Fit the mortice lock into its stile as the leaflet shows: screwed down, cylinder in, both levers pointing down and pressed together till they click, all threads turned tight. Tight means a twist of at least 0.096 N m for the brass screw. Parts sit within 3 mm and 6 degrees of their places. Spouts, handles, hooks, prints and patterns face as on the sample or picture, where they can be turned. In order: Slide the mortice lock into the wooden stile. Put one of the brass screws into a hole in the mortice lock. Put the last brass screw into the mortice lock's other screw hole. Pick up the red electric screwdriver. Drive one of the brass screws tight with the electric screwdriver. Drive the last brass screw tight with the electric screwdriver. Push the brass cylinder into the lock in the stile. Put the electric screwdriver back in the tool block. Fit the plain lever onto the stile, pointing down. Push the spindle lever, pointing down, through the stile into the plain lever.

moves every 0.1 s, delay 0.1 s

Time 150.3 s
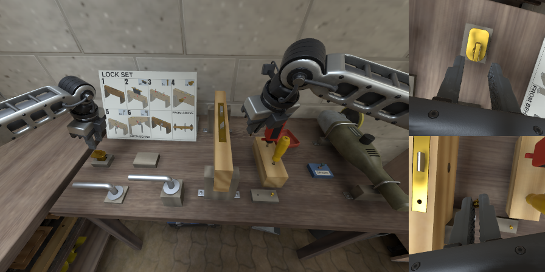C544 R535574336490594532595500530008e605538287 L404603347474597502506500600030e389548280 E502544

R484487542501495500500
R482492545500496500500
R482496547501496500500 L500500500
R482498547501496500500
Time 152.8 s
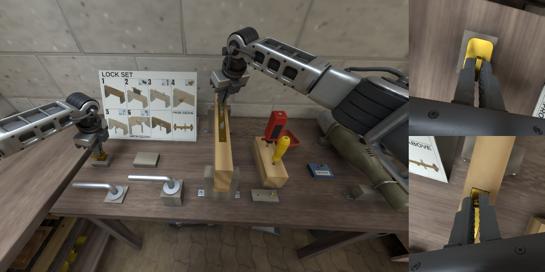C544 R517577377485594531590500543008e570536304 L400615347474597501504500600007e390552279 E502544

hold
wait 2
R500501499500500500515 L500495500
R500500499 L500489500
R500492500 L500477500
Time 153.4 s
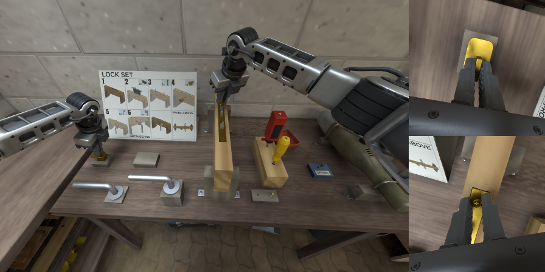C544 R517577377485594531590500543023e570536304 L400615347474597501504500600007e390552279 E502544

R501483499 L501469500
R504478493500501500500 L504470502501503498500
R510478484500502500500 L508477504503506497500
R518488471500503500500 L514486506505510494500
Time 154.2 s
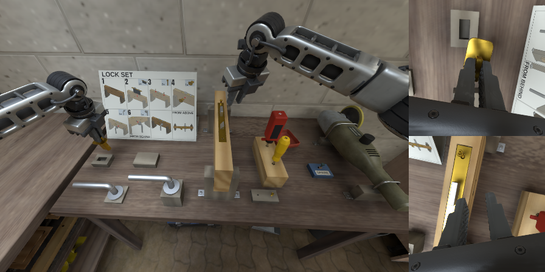C544 R529570357488594533594500535023e594535296 L409600351489598515525488596007e386547276 E502544

R529507451499505500500 L521497509507515491500
R530507451499506500500 L521497508507515491500
R529508452499506500500e537500467 L521497508507515491500
R528510453499505500500 L521496507508515491500
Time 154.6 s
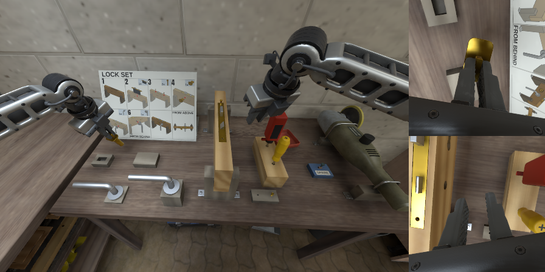C544 R540572339490594534596500528023e606537287 L417599354505597525541475588007e385548274 E502544

R527512456499505500500 L521497507508514491500
R523519461499505500500 L520496507507514491500
R519526468499504500500 L521497507507515491500
R515535475499504500500 L521496507507515491500
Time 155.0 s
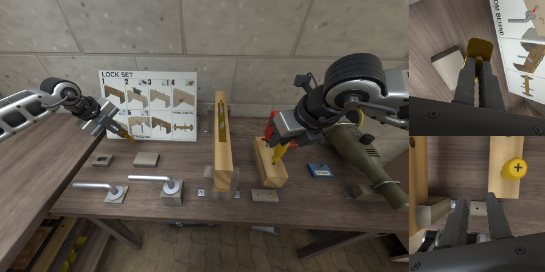C544 R552579319493594534598500520023e621539269 L427597357526591533556458572007e385550273 E502544

R511542481500503500500 L521496507507515491500
R507549487500503500500 L521496506507515491500
R504553491500503500500 L521496506508514491500
R503554493 L521496506508514491500
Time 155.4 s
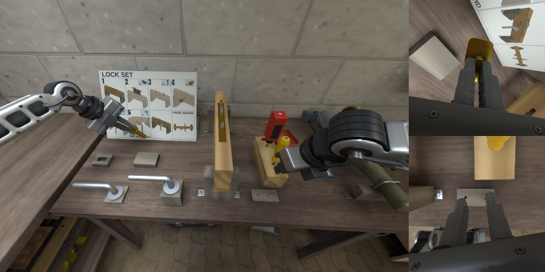C544 R556598312495594534599500516023e624545261 L436596360545582534563443553007e387553274 E502544

R503550494500502500500e498515496 L521496506508515491500
R503538496 L521496505507515491500
R501524497500501500500 L520496505507515491500
R500511498 L520495505507515491500
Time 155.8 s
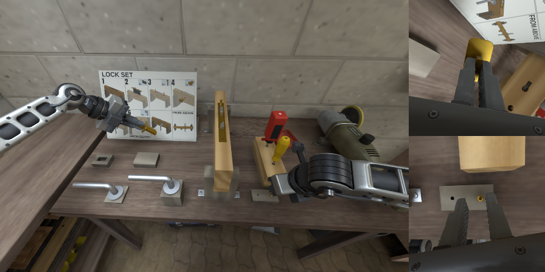C544 R557617310496594534599500513023e623551260 L445594362563571531564430532007e391557277 E502544

R500503499 L520495504508515492500
L520496504508515492500
L520496504507515491500
L520495504507514491500
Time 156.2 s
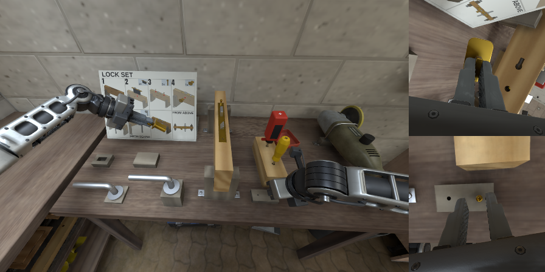C544 R557619309496594534599500513023e623551260 L454592364577560522559420510007e398561283 E502544

L518495503507513492500
L513497502505510494500
L508498502503506496500
hold
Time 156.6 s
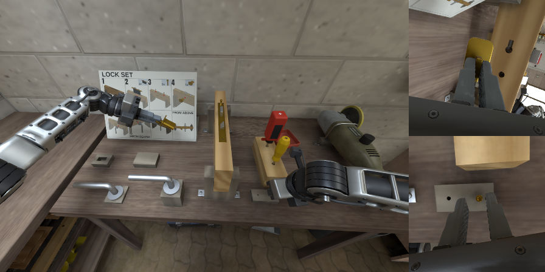C544 R557618309496594534599500513023e623551260 L460591366586550513551414494007e403563287 E502544

hold
hold
R500502500 L500500500500501500500
R501504501
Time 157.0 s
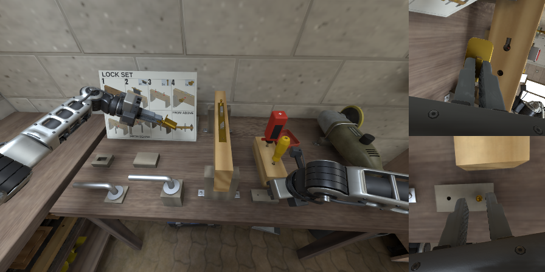C544 R557619309496594534599500513023e623551260 L461591366587549512550414492007e405563288 E502544

R501507501
R501509500
R500511500
R500510501
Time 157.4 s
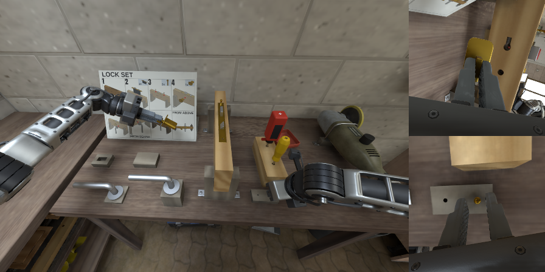C544 R558622310496594534599500513023e623553260 L461591366587549511550414492007e405563288 E502544

R501508501
R500505500
hold
hold
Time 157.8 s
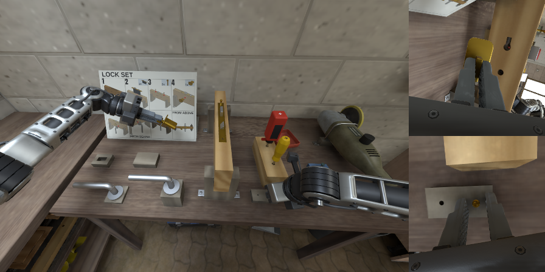C544 R558625310496594534599500513023e622554260 L461591366587549511550414492007e405563288 E502544

R500500500500500500477
hold
hold
hold
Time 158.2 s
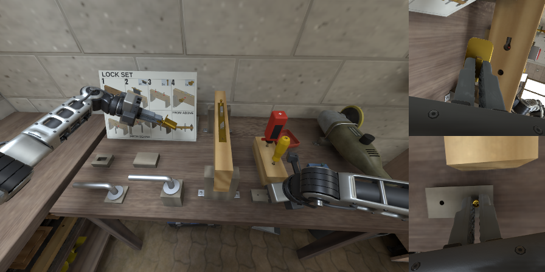C544 R558625310496594534599500513008e622554260 L461591366587549511550414492007e405563288 E502544

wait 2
R500494500
R500487500
R499476500
R498466501500499500500
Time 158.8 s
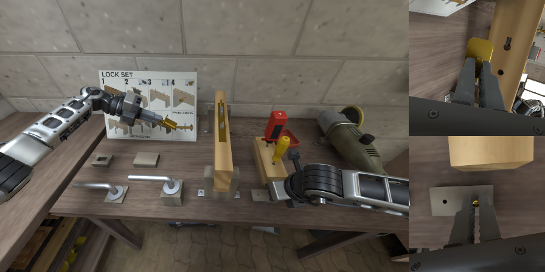C544 R558619310496594534599500513008e623552260 L461591366587549511550414492007e405563288 E502544

R493457504500497500500
R489452506500496500500e498485512
R486449507499495500500e495482518
R485449508499495500500
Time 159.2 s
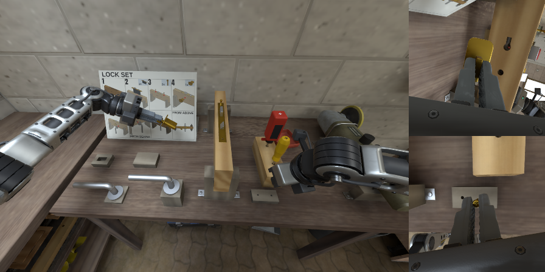C544 R554599312494594534598500518008e623545264 L461591366587549511550414492007e405563288 E502544

R484449508500495500500
R484450508500495500500
R480456510500494500500
R476463513500494500500
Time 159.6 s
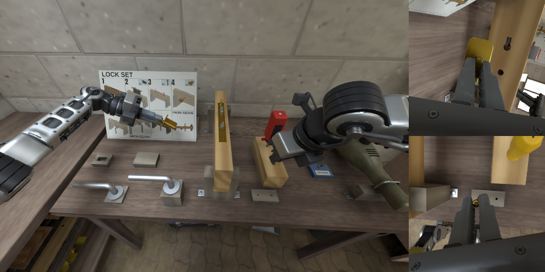C544 R547580315491594533597500525008e620540271 L461590366587549511550414492007e405563288 E502544

R469472517500494500500
R464479520500493500500
R458488523500493500500e465491534
R456495524500493500500e461494532
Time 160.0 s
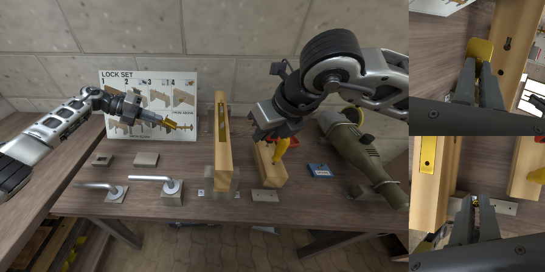C544 R531569324488594531594500535008e605535288 L461591366587549511550414492007e405563288 E502544

R459500522501494500500
R466505518501495501500
R478510511501497501500
R488514504
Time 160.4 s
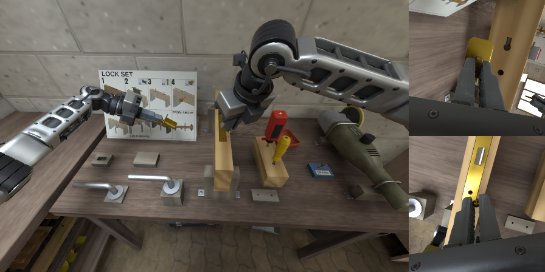C544 R517570331486594531591500542008e593535296 L461590366587549511550413492007e405563288 E502544

R495512501500499500500
R497509500
hold
R500501500
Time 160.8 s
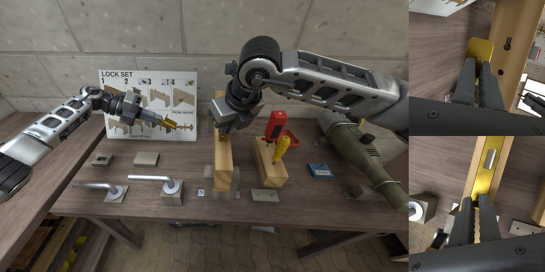C544 R515574332486594530590500543008e591537297 L461590366587549511550414492007e405563288 E502544

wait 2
R500501500
hold
R500503500
R500505500
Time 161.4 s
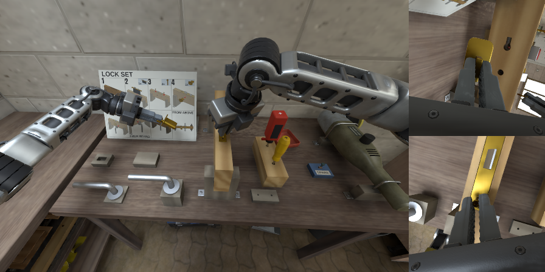C544 R515574332486594531590500543008e591537297 L461590366587549511550414492007e405563288 E502544

R500506500
R500505500
R500504500
hold
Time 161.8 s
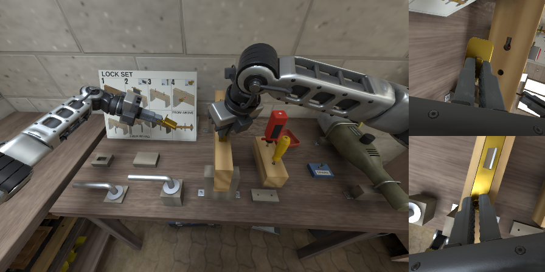C544 R515577332486594531590500543008e592538297 L461590366587549511550414492007e405563288 E502544

hold
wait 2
R500501500500500500515
hold
hold
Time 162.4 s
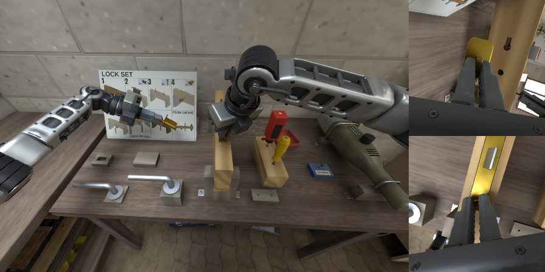C544 R515577332486594531590500543023e592539297 L461590366587549511550414492007e405563288 E502544

hold
R500497500
R500491500
R501482500
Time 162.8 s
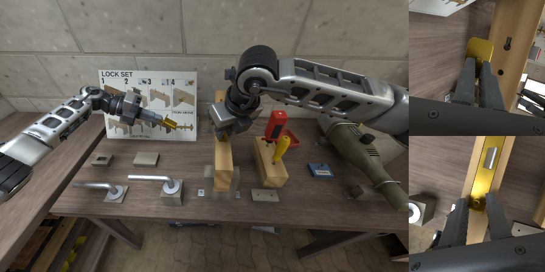C544 R515576332486594531590500543023e591538297 L461590366587549511550414492007e405563288 E502544

R502474500500501500503
R511474504501504500518
R526482508501508500500
R540492513501512500519
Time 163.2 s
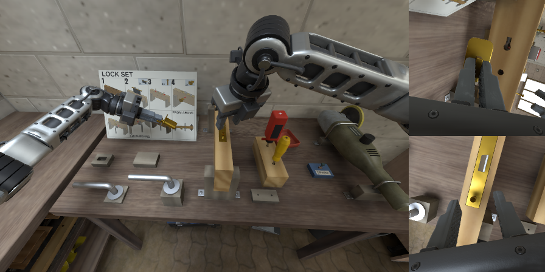C544 R518567333487594532592500539041e592534297 L461590366587549511549413492007e405563288 E502544

R549499516501516500500
R553503518501518500508
R555504518501518500500
R554504518501517500500
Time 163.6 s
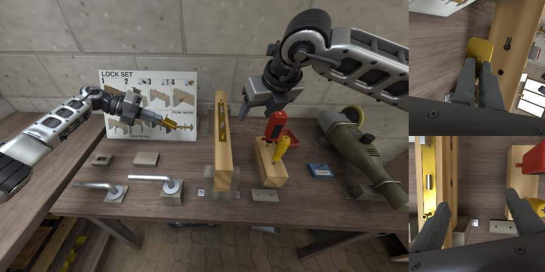C544 R542566341496593536599500513068e606534287 L461590366587549511550413492007e405563288 E502544

R551503517501516500500
R543503514501513500500
R530502509501510500500
R516501505
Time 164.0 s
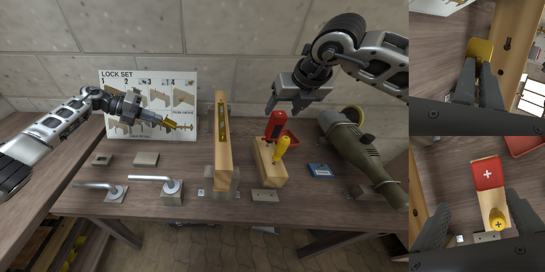C544 R560568347502593537600500494068e612535281 L461590366587549511550414492007e405563288 E502544

R506500502500502500500
hold
hold
hold
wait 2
